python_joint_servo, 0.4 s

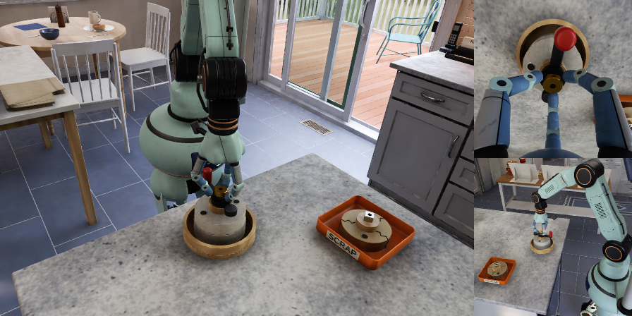R joints 25 23 103 2 51 -91, 443 -201 133, 0 0 -100, 42 91 0, 35, tips 0 -26 146, 22 13 147, -22 13 147. Torso joints 322. Base. Camera 960 -570 617, -66 52 -53, 60 80 5
arm.servo_j([0.430, 0.400, 1.797, 0.039, 0.886, -1.590])
arm.gripper.move(0.035)
arm.move_thumb(0.000, -0.026, 0.146)
arm.move_index(0.022, 0.013, 0.147)
arm.move_middle(-0.022, 0.013, 0.147)
torso.move(0.322)
base.move(0.000, 0.000, 0.000)

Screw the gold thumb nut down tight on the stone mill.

arm.servo_j([0.429, 0.401, 1.795, 0.035, 0.888, -2.450])
arm.move_thumb(0.000, -0.025, 0.146)
arm.move_middle(-0.021, 0.012, 0.147)
